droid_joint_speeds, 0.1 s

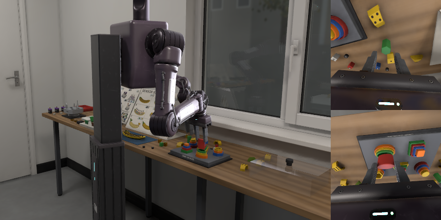R joints -10 10 -33 116 -14 -92 33, 350 -38 118, 17 5 -98, -28 96 0, 41. L joints 61 54 -94 100 -55 -27 124, 444 238 76, 18 -1 -98, 7 100 0, 42. Torso joints 826. Base. Camera -483 -1344 556, 43 88 -19, 90 -44 1

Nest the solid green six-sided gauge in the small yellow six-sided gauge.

[0.01, 0.00, 0.02, -0.07, 0.00, 0.07, -0.02, 0.72, -0.05, -0.03, -0.02, -0.07, 0.08, -0.01, -0.06, 0.62, 0.000, 0.000, 0.000, 0.00]
